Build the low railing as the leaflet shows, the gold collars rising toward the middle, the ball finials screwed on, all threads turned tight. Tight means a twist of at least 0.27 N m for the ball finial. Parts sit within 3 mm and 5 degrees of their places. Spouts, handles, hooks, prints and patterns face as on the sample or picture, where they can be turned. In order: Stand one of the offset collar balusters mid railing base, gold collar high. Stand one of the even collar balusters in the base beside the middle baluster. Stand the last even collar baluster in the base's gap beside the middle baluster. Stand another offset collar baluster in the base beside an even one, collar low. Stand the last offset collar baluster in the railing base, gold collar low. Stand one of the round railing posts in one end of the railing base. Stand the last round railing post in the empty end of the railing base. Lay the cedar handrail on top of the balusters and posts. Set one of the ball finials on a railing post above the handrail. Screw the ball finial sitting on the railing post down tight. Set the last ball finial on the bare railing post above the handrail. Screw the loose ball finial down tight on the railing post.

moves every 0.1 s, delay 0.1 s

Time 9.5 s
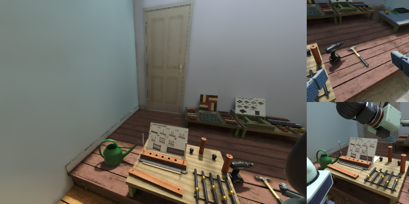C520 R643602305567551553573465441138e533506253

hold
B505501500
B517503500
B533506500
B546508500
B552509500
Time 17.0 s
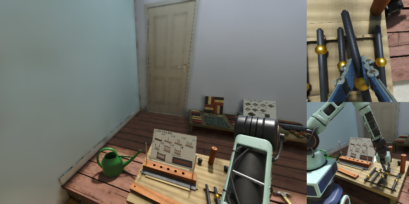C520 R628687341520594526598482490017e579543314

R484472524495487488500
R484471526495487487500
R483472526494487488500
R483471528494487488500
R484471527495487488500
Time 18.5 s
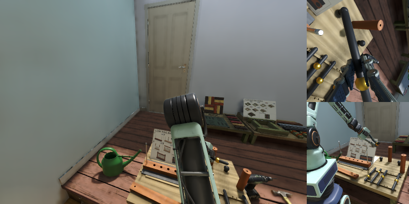C520 R600644382560573531545437563017e523527315

R478484520495487488500e481501496
R477486518495487488500
R476489516494487488500
R474491515494486488500
R473494514494486488500
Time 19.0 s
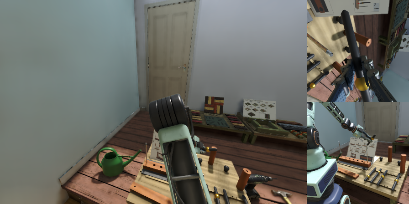C520 R587637392567563539512438578017e513527313

R473497512495487488500
R471499511495487488500
R470502509494487488500
R470505507494488488500
R468508505494487488500
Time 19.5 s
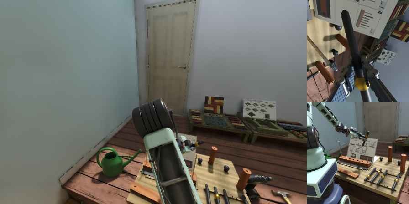C520 R572636398569552550479448583017e502530312

R466510504494487488500
R467513503494488488500
R466516502494487488500
R465519501494487487500
R465521499494487487500
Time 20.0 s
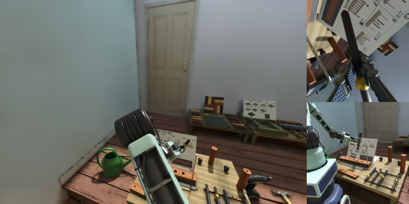C520 R554643399566543561449466579017e490538313

R466523498494487488500e471526499
R468524498494487488500e473527499
R470526498494488488500
R473526499494488489500
R481521501496489490500
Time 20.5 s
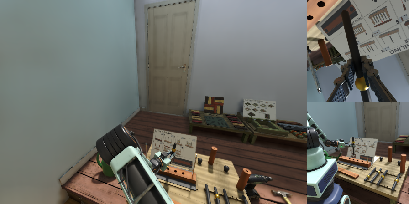C520 R536656398560535572426489567017e475552313

R490517501496491492500
R495513501497495496500
R499509501499498498500
R500505500
R500502500500499500500
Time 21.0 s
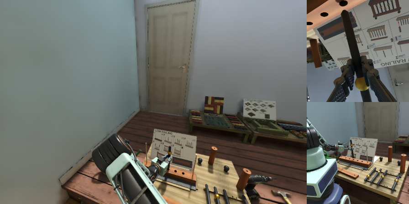C520 R532664399555533577419500558017e470562314

hold
R501499500
hold
R500503501
R499506502
R499508502
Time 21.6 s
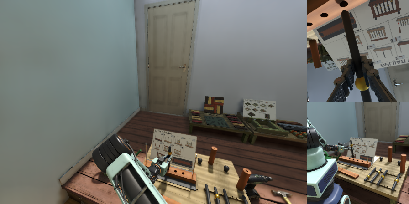C520 R532665399554533577418500558017e470563315

R500508501
R500510500
R500513500
R500515500
R500515500
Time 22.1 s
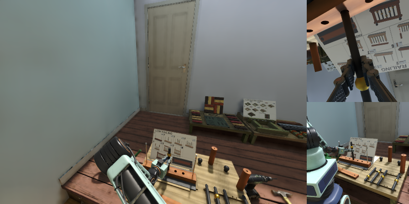C520 R532670400554533577418500558017e469568316

R500513499
R500509499
R500507500
R500504500
hold
